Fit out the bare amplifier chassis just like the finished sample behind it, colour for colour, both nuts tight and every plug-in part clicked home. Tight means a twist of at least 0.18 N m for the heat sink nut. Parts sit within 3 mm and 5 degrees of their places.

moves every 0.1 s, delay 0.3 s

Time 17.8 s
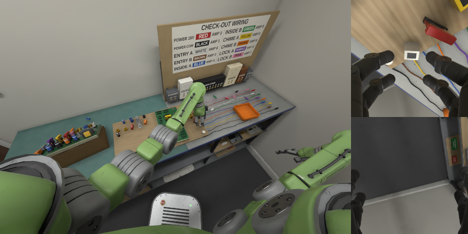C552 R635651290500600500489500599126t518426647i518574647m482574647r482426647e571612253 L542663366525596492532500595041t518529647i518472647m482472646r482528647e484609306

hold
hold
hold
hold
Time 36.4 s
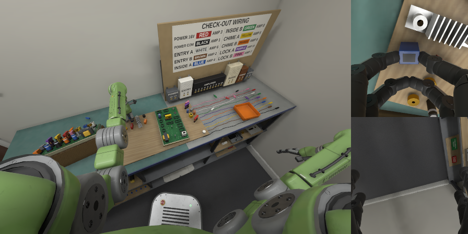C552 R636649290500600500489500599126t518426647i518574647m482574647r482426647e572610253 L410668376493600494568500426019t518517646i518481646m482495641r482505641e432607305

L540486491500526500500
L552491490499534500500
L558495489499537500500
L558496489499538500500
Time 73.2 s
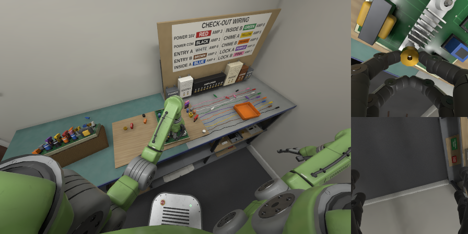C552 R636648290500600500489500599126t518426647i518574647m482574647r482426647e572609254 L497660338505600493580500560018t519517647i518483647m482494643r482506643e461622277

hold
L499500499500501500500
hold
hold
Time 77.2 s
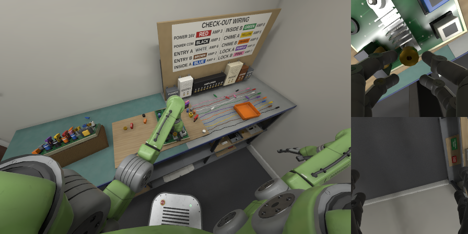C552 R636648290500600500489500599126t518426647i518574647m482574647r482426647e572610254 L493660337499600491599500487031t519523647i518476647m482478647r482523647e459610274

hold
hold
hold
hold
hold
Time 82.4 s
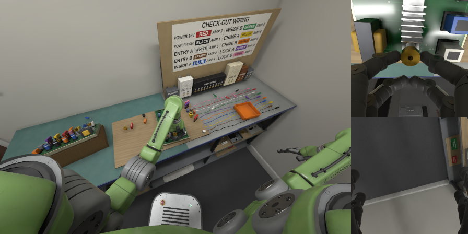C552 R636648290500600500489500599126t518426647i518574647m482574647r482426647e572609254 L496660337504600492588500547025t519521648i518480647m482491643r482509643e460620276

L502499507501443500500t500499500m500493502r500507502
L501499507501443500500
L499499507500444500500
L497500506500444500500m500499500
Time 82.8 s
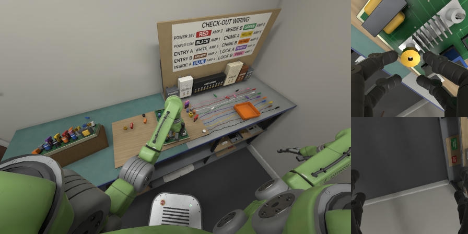C552 R636648290500600500489500599126t518426647i518574647m482574647r482426647e572609254 L498660340508600498523500597031t519524647i518477647m482479646r482520646e459617275

L495499506500443500500m500499500r500501500
L494499505500443500500e500497498
L493500504500444500500e501502500
L492500503500443500500e501501500
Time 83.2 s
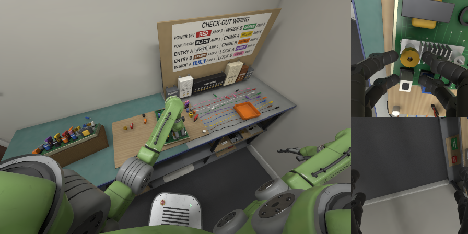C552 R636648290500600500489500599126t518426647i518574647m482574647r482426647e572609254 L497660344507600505441500580030t519523647i518477647m482478646r482522646e459614273

L491499501500443500500e501500500
L491499499500443500500e501499500
L491500497500443500500e501499501
L491499496500443500500e501499501
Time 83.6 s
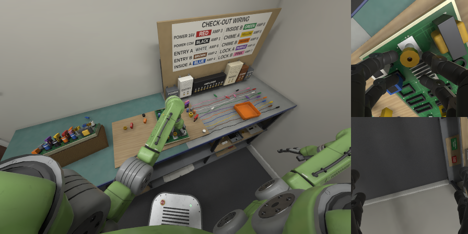C552 R636648290500600500489500599126t518426647i518574647m482574647r482426647e572609254 L494660346501600508400500506030t519523647i518477647m482477646r482523646e459614273

L492499495500444500500e501499502
L494499494500444500500e502498502
Re500501500 L495500492500443500500e501495502
Re500502500 L497500491500442500500e501495502
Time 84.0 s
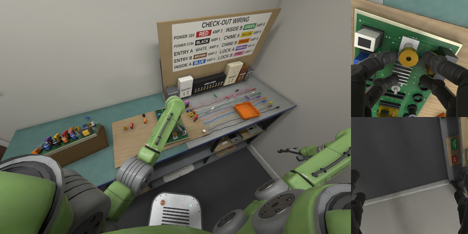C552 R636648290500600500489500599126t518426647i518574647m482574647r482426647e572609254 L491660344494600506430500428030t519523647i518477647m482477646r482523646e459614274

L499500491500443500500
L500499491500443500500e501498502
L501499491500443500500e501502503
L503499493500443500500e501500502
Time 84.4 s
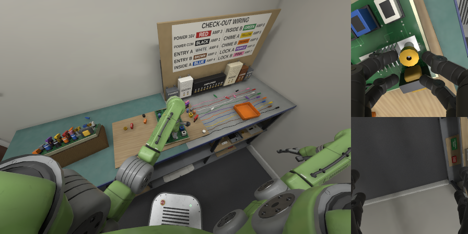C552 R636649290500600500489500599126t518426647i518574647m482574647r482426647e572610254 L490661341492600499510500400030t519523647i518477647m482477646r482523646e459612274

L505499494500443500500e500497502
L506500495500443500500e500497501
L506500496500447500500
L503500498500466500500
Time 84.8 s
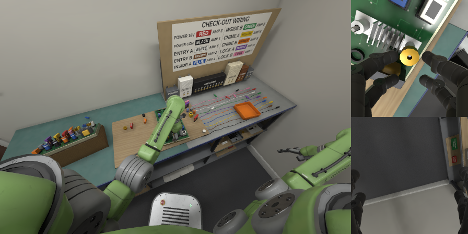C552 R636648290500600500489500599126t518426647i518574647m482574647r482426647e572609254 L491660338495600493582500443030t519523647i518477647m482477646r482523646e460611274

L500499499
hold
hold
L500499499500501499500t500497500i500504500m500503500r500498500
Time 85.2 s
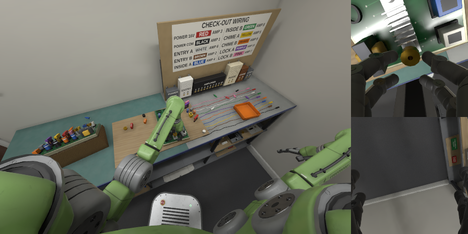C552 R636648290500600500489500599126t518426647i518574647m482574647r482426647e572610254 L493660337499600491600500491030t519523647i518477647m482477646r482523646e459609274

L500499499500502499500t500494500i500506500m500505500r500496500
L499499499500502500500
L499500499500503500500t500494500i500506500m500505500r500496500
L498500499500506500500t500499499i500501499m500505500r500496500
L497499500500512500500r500496500
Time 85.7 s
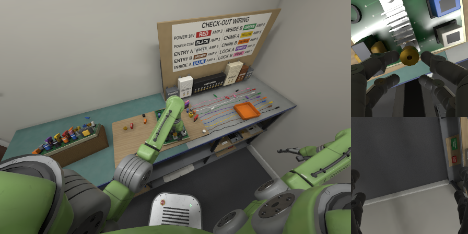C552 R636648290500600500489500599126t518426647i518574647m482574647r482426647e572610254 L494660337499600491599500489023t519519647i518480647m482480647r482520646e459609274

L496500500500522500500t500496498i500506498m500502499r500498499
L495499501500533499500t500490497i500514496m500509496r500492497
Re500499500 L493499502500544499500t500485495i500521492m500515493r500485493e501513502
L493499504501553500500t500485495i500524491m500516493r500484494
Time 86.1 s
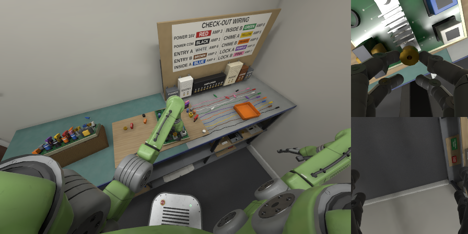C552 R636648290500600500489500599126t518426647i518574647m482574647r482426647e572610254 L493660337498600491597500475022t519519647i518480647m482485646r482516646e460610275

L494499505501556500500t500485494r500490495e502508501
L496499506500557500500m500507497r500493497e501501500
Re500499500 L497500507500557500500e501503500
L499500507501557500500
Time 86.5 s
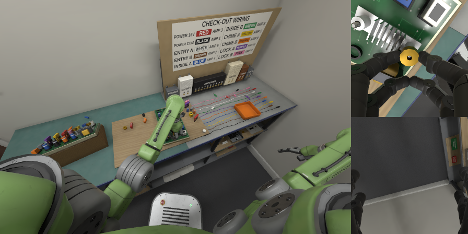C552 R636647290500600500489500599126t518426647i518574647m482574647r482426647e572608254 L490659339493600495557500418019t519517647i518482647m482495642r482507642e460613275

L501499507501557500500
L503500507500557500500
L504500506500557500500
L505499504500557500500
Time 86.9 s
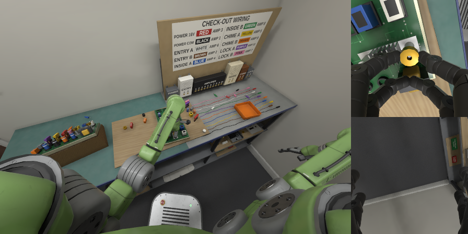C552 R636646290500600500489500599126t518426647i518574647m482574647r482426647e572607254 L490659342492600502475500403018t519517647i518482647m482495642r482507642e460617275

L507500503500557500500
L507500501500557500500e500506500
L507499499500557499500
L507500497500557499500
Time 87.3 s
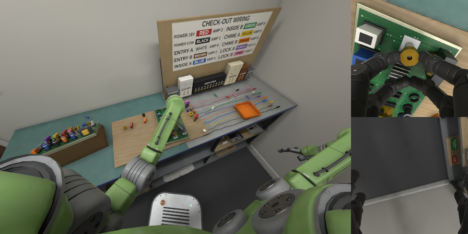C552 R636647290500600500489500599126t518426647i518574647m482574647r482426647e572607254 L492659345496600508410500457018t519517647i518482647m482495642r482507642e461622276

L507500496501557500500e500503500
L506499494501557500500e500499500
L505500492500557500500e499497501
L503500492500557500500e499496501
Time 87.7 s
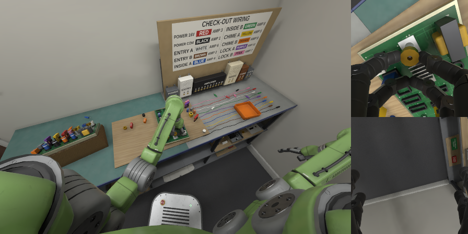C552 R636647290500600500489500599126t518426647i518574647m482574647r482426647e572608254 L496659345504600508409500541018t519517647i518483647m482495642r482507642e460624276

L502500491500557500500
L500500491500557500500
L498500491500557500500
L496500491500557500500
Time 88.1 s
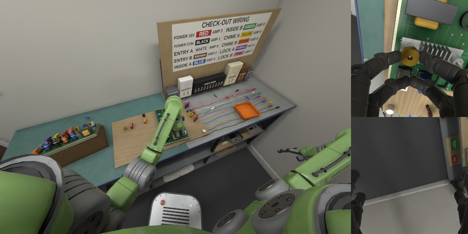C552 R636648290500600500489500599126t518426647i518574647m482574647r482426647e571609254 L498660342509600502473500596018t519518647i518483647m482495642r482507642e460625276

L495500492500557500500
L494500493500557500500
L492500494500557499500
L492500496500553500500
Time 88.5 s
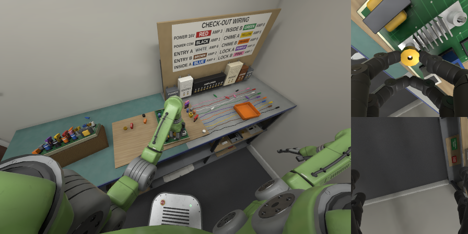C552 R636648290500600500489500599126t518426647i518574647m482574647r482426647e571609254 L498661339507600495556500583018t519517647i518483647m482495642r482507642e461625277

L495500498500533500500
hold
hold
L499500499500500500500
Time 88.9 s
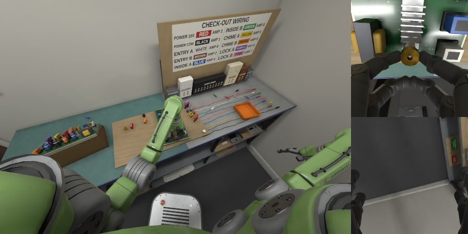C552 R636648290500600500489500599126t518426647i518574647m482574647r482426647e572609254 L495661337502600492598500518018t519517647i518483647m482495642r482507642e460621277

hold
Lt500488496i501516494m500506498r500495498
L499499499500499500500t500496499i500506498m500502499r500498499
L500500499500497500500t500501500i500499500m500499500r500501500
L500500499500495500500t500501500i500499500r500501500
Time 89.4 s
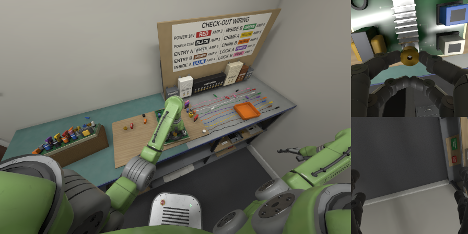C552 R636648290500600500489500599126t518426647i518574647m482574647r482426647e571609254 L495661337501600491599500514018t519517647i518483647m482495642r482507642e460621277

L500500499500490500500t500502500i500499500m500498500r500502500
L502499500500477500500t500502500i500498500m500498500r500502500
L504499501500464500500t500505500i500495500m500492501r500507501
L505499503500453499500i500496499m500489502r500510502
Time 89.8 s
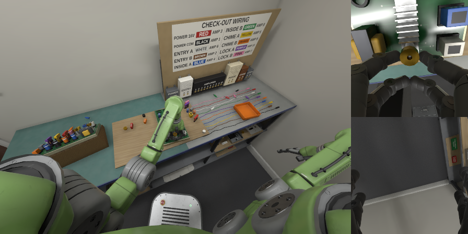C552 R636648290500600500489500599126t518426647i518574647m482574647r482426647e571609254 L495661337502600491597500523023t519519647i518481647m482493643r482508643e460621276

L504500504500446499500t500502500m500488503r500510503
L503499506500444500500m500491503r500508503
L503499507500443500500r500505502
L501499507500443500500m500497501r500503501
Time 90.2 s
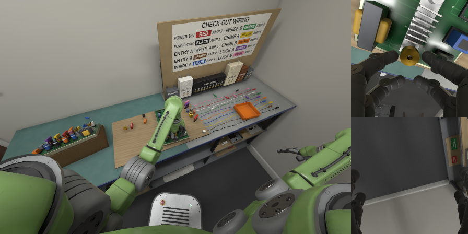C552 R636648290500600500489500599126t518426647i518574647m482574647r482426647e571609254 L497661338507600494562500579031t519524647i518477647m482483644r482517645e460619275

L499499507500443500500i500501500
L497499507500443500500
L495500506500442500500m500499500r500501500
L494499505500442500500e500499498
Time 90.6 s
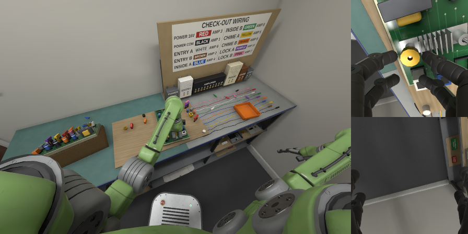C552 R636648290500600500489500599126t518426647i518574647m482574647r482426647e571609254 L498661342509600501479501598031t519523647i518476646m482478646r482522647e459616274

L493499504500443500500e500501499
L492500503500443500500e500500499
L491500501500443500500e501500500
L490500499500442500500e501500500
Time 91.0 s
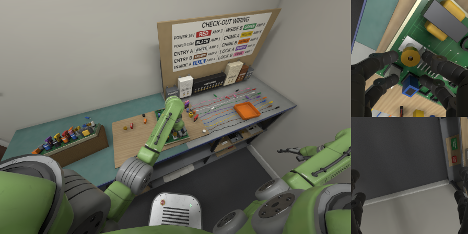C552 R636648290500600500489500599126t518426647i518574647m482574647r482426647e572608254 L496660345504600507411501546030t519523647i518477646m482477646r482523647e459615274

L491499497500442500500e501499501
Re500501500 L492499495500443500500e501496501
L492499494500442500500e501497502
L494500493500442500500
